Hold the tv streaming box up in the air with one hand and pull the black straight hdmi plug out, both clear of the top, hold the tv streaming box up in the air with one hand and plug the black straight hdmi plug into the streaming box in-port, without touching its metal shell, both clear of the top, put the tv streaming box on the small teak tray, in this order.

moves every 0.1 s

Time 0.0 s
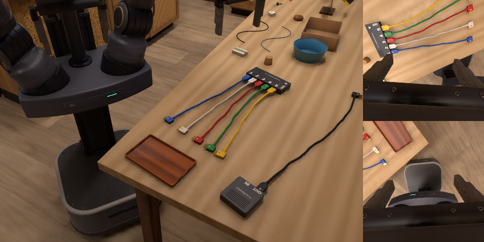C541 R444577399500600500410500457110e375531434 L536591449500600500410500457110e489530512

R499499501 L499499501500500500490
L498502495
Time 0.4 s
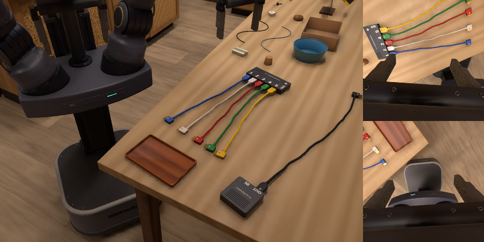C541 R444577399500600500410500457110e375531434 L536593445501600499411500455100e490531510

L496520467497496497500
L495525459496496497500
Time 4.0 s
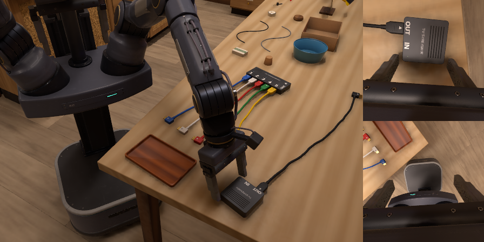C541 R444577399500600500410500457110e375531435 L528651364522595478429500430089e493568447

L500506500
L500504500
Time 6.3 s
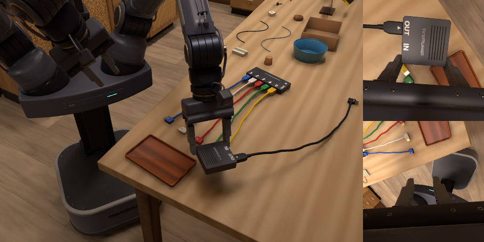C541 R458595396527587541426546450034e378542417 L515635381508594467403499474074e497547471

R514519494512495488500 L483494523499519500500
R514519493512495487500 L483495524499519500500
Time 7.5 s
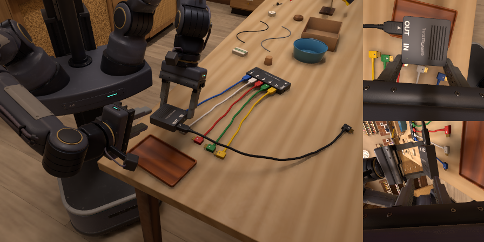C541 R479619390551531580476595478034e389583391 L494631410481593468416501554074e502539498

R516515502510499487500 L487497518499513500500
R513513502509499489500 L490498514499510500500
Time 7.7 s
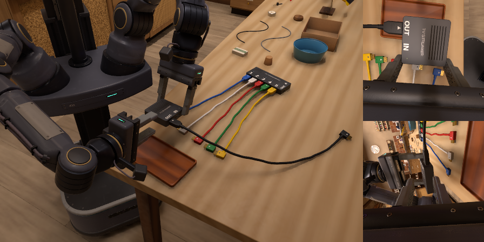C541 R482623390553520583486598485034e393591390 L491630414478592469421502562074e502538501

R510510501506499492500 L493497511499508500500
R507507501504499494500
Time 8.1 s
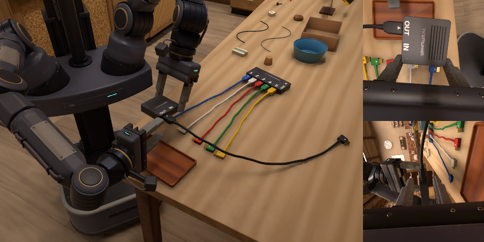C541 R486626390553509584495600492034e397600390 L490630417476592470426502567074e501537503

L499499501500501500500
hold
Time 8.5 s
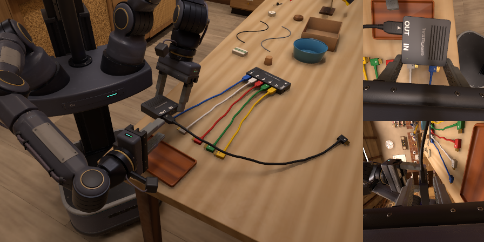C541 R486627390553508585496600493034e398601390 L489630417475592471426502568074e502538503

hold
R498499501
R498498502
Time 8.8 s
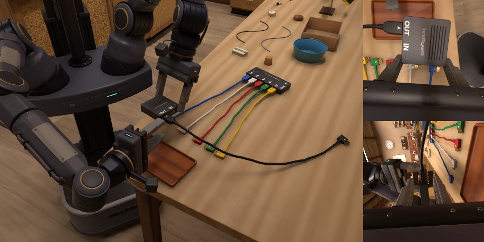C541 R486627390553508584495600493034e398601390 L490630417475592471426502568074e502538503

hold
hold
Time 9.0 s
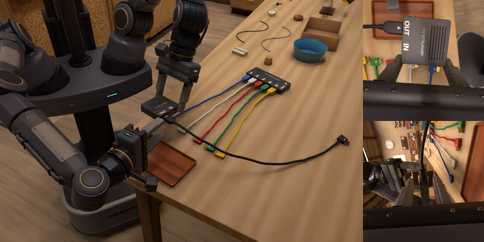C541 R486626390553508584495600493034e397601390 L489630417475592471426502568074e502538503

hold
R502500506500500500490
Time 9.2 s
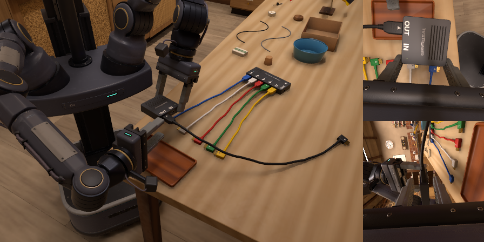C541 R486626390553508584495600493034e397601390 L489630417475592471426502568074e502538503

R505500512
R508500516
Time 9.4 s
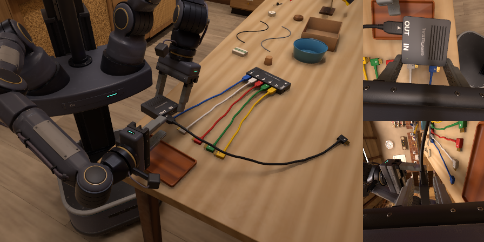C541 R488627393553508584495600493034e397600390 L489630417475592471426502568074e502538503

R509501518
R508501516
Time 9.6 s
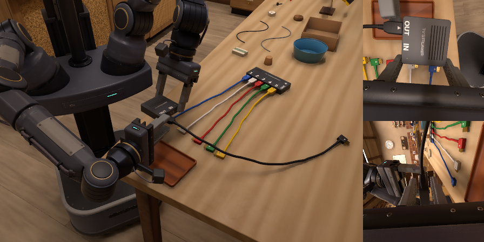C541 R490627397553508585495600493024e397599390 L490630417475592471426502568074e502538503

R506500512
R504499509
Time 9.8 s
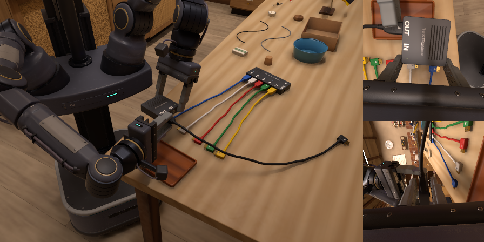C541 R491627399553508584495600493024e398598390 L490630417475592471426502568074e502538503

R503499506
R501499504
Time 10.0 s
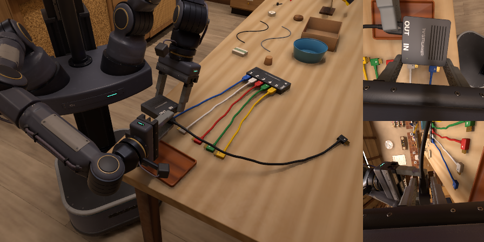C541 R492627400553508584495600493024e398598391 L490630417475592471426502568074e502538503

hold
hold
R498499500500500499476
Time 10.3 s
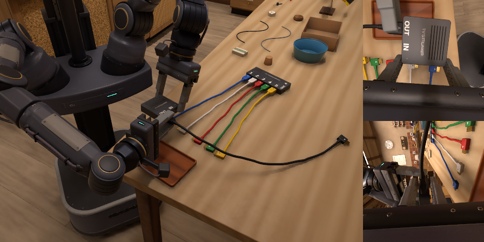C541 R492627400553508584495600493024e398598391 L490630417475592471426502568074e502538503

hold
R499500501500500500500
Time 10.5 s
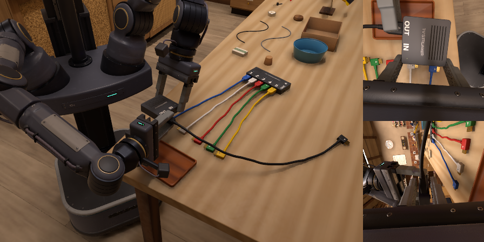C541 R491627400553508585496600493024e398598391 L490630417475592471426502568074e502538503

hold
hold
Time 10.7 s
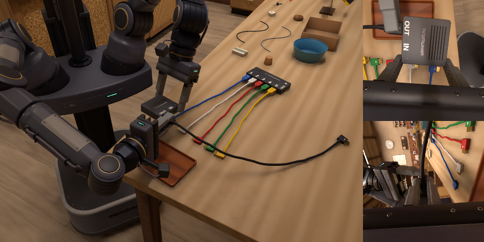C541 R492627400553508585496600493011e398598391 L490630417475592471426502568074e502538503

hold
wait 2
R500499499499501500500 L498499501
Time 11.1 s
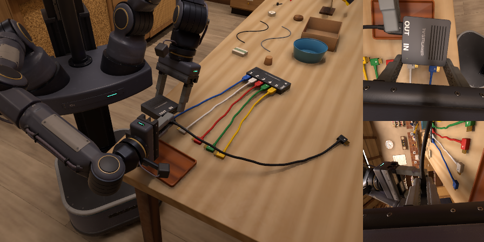C541 R492627400553508585496600493010e398598391 L490630417475592471426502568074e502538503

R501498498499502500500 L497499502500501501500
R501498497 L495499504
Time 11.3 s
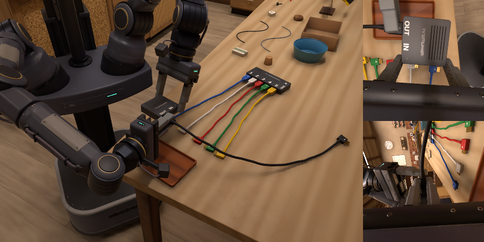C541 R492627400553509584495600493010e398597391 L490630417475592470426502567074e502538503

R503498495500503499500 L494500505501502501500
R505498493 L494501505502503501500
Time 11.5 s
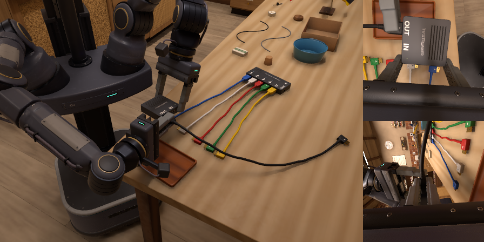C541 R492627400553508584495600493010e398598391 L490630417476592470425502566074e502538503

R506498492 L493501506
R504498494
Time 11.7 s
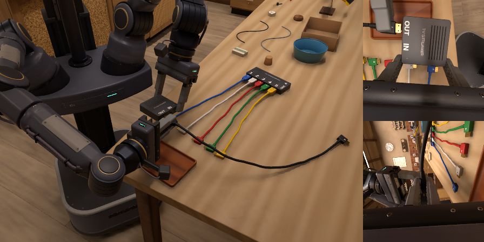C541 R493627398555508583496600493010e399599391 L488630418474592472427500568074e502538503

R500499499500501500500
R499499500
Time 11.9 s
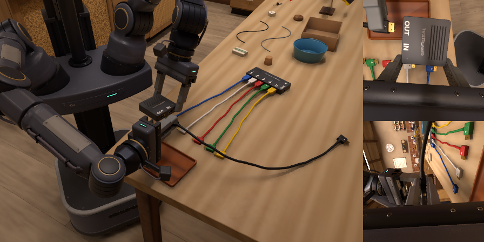C541 R494627397556508583496600493010e399599391 L488631418474593473427500569074e502538503

hold
hold
hold
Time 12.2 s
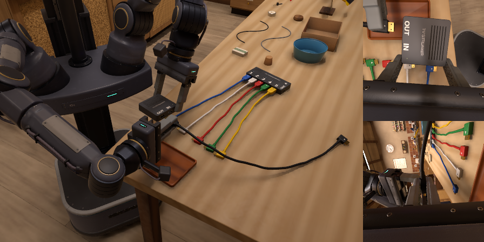C541 R494627397556508583496600493010e399599391 L488631418474593473427500569074e502538503

hold
hold
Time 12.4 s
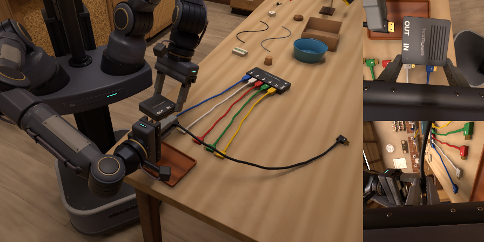C541 R494627397556508583496600493010e399599391 L488631418474593473427500569074e502538503

R504499497500499500500 L501498499
R508499495500498500500 L503497497499499499500
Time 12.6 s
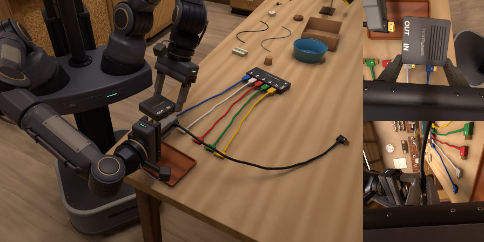C541 R494627397556508583496600493010e400600391 L488630418474593473427500569074e502538503

R512500497500497500500 L504498497498498499500
R512500502 L502498498
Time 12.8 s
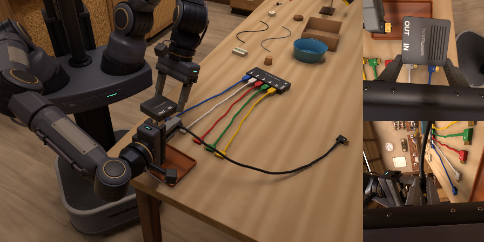C541 R497627395554509584495600493010e406603394 L489630417475592471427501568074e502538503

R510500509
R507500513
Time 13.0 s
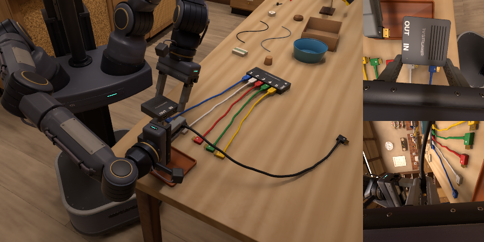C541 R500627397553508584496600493010e409605396 L490630417475592471426502567074e502538503

R503500514
R499500512
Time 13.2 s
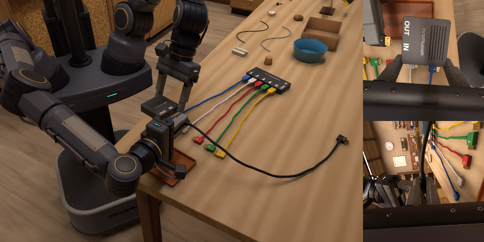C541 R501628400553508584496600493010e408603395 L489630417475592471426502567074e502538503

R496500510
R494499508
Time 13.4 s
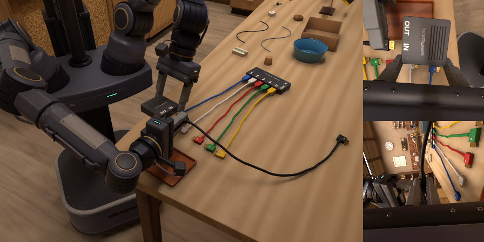C541 R500628402553508584496600493010e406601394 L489630417475592471426502567074e502538503

R494499506
R495499503
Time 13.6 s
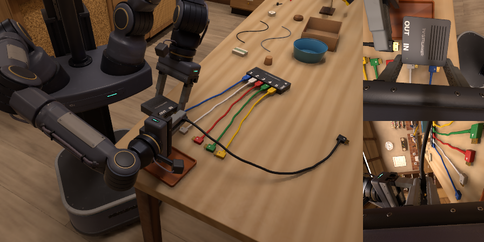C541 R499628403553508584496600493010e404600393 L489630417475592471426502567074e502538503

R497499502
hold
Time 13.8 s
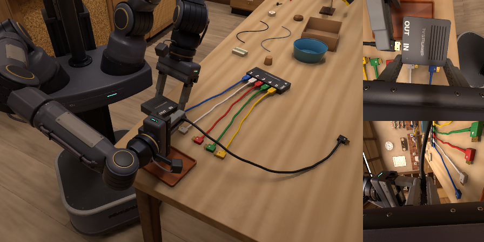C541 R499628403553508584496600493010e403599393 L489630417475592471426502567074e502538503

hold
hold
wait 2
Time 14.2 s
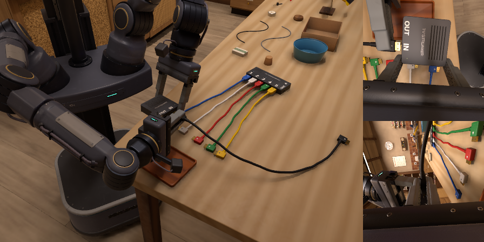C541 R499628403553508584496600493010e403599393 L489630417475592471426502567074e502538503

hold
hold
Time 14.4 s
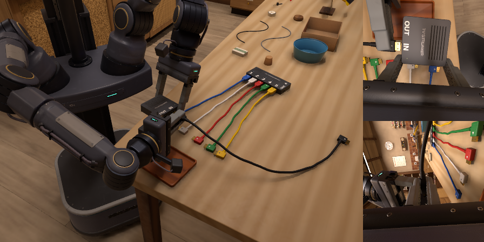C541 R499628403553508584496600493010e403599393 L489630417475592471426502567074e502538503

hold
R498499502
R497500502
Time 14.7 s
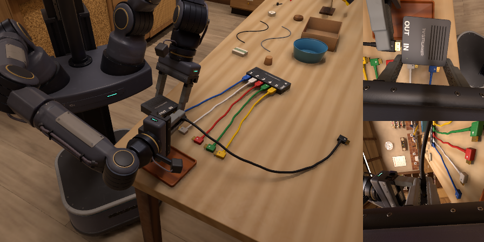C541 R499628403553508584496600493010e403599393 L489630417475592471426502567074e502538503

R496500502
R496499502 L500498500
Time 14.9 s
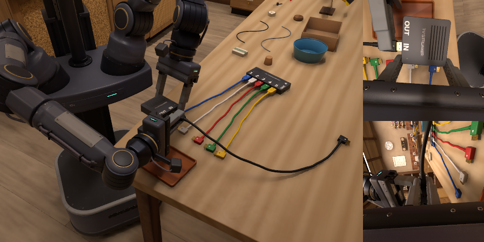C541 R498628404553508584496600493010e402599393 L489630417475592471426502567074e502538503

R497499503500499500500 L500498499499499500500
R497499503 L501498499
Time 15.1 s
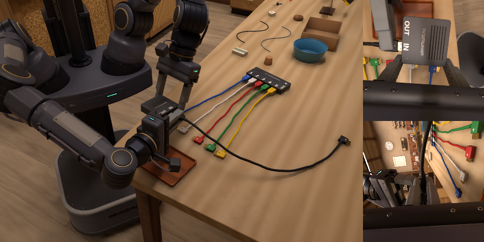C541 R498628404554508584496600493010e402599392 L489630417475592471426501568074e502538503

R497500504
hold
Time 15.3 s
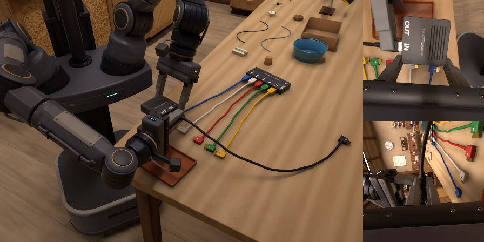C541 R498628404553508584496600493010e402598392 L489630417475592471426501568074e502538503

hold
hold
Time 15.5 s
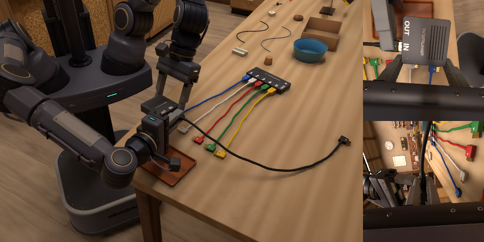C541 R498628404553508584496600493010e402598392 L489630417475592471426501568074e502538503

hold
hold
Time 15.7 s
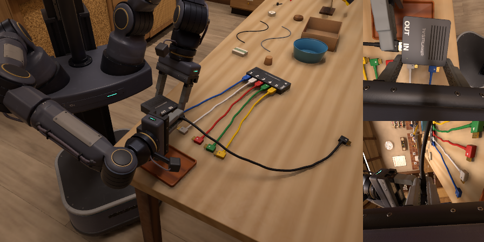C541 R498628404553508584496600493010e402598392 L489630417475592471426501568074e502538503

hold
R496500504500498500500 L502498498
R494500506 L503497497498498499500
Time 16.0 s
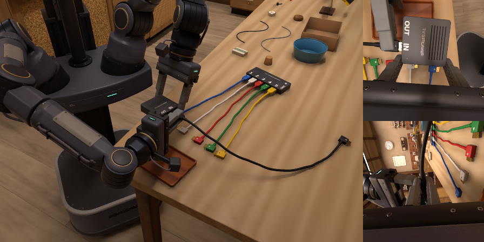C541 R497628404553508584496600493010e402598392 L489630417475592471426501568074e503538503

R493500508 L505497496
R492500509500497500500 L506496495497497498500
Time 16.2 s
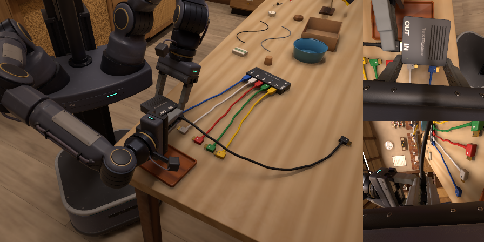C541 R497628405554508584496600493010e400598392 L489630417474592471427501568074e503538503

R493501509 L507496494497496498500
R494501508501496501500 L506496494
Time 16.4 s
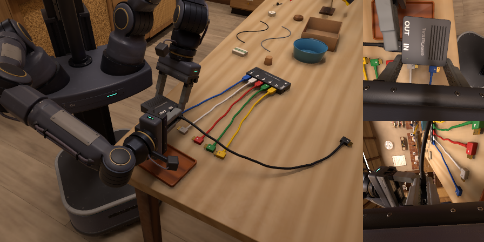C541 R496628405553508584496600493010e400597392 L489630417475592470426502568074e502538503

hold
L507496495
